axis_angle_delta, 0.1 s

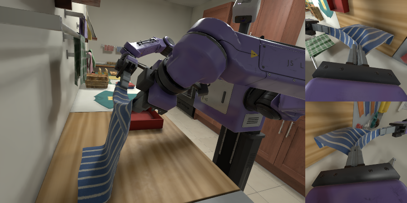R 597 51 262, 23 79 -57, -30 62 73, 2. L 595 263 264, 28 -71 -65, 26 71 -66, 6. Base. Camera 690 623 393, -33 -90 -30, -94 31 11

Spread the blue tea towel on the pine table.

right position: -3.3 0.0 -2.9; rotation: -0.37 0.93 0.00 3.5; gripper: 0.0
left position: -3.2 0.0 -2.9; rotation: -0.08 1.00 0.00 3.1; gripper: 0.2
base: 0.0 0.0 0.0
